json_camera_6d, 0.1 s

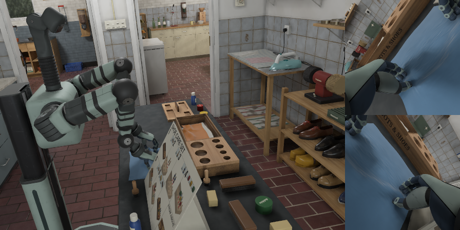R -90 248 1274, 8 92 39, 98 -14 12, 24, tips 14 31 105, 18 68 105, 3 68 105, -10 68 102. L -116 182 1435, 9 92 39, -98 15 -11, 17, tips 15 -34 104, 18 -63 106, 3 -64 106, -11 -61 103. Base. Camera 728, -8 -92 -39
{"right": {"position": [-0.090, 0.248, 1.274], "rotation": [-0.168, -0.375, 0.912, 0.983, -0.139, 0.123], "gripper": 0.024, "thumb": [0.014, 0.031, 0.105], "index": [0.018, 0.068, 0.105], "middle": [0.003, 0.068, 0.105], "ring": [-0.010, 0.068, 0.102]}, "left": {"position": [-0.116, 0.182, 1.435], "rotation": [0.157, 0.371, -0.915, -0.983, 0.147, -0.109], "gripper": 0.017, "thumb": [0.015, -0.034, 0.104], "index": [0.018, -0.063, 0.106], "middle": [0.003, -0.064, 0.106], "ring": [-0.011, -0.061, 0.103]}, "base": [0.000, 0.000, 0.000]}

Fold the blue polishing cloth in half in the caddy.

{"right": {"position": [-0.088, 0.250, 1.275], "rotation": [-0.166, -0.374, 0.913, 0.982, -0.142, 0.121], "gripper": 0.009, "thumb": [0.015, 0.036, 0.104], "index": [0.018, 0.067, 0.105], "middle": [0.003, 0.067, 0.105], "ring": [-0.010, 0.068, 0.102]}, "left": {"position": [-0.116, 0.184, 1.436], "rotation": [0.157, 0.372, -0.915, -0.983, 0.144, -0.110], "gripper": 0.009, "thumb": [0.016, -0.036, 0.104], "index": [0.018, -0.056, 0.107], "middle": [0.003, -0.056, 0.107], "ring": [-0.011, -0.053, 0.103]}, "base": [0.000, 0.000, 0.000]}
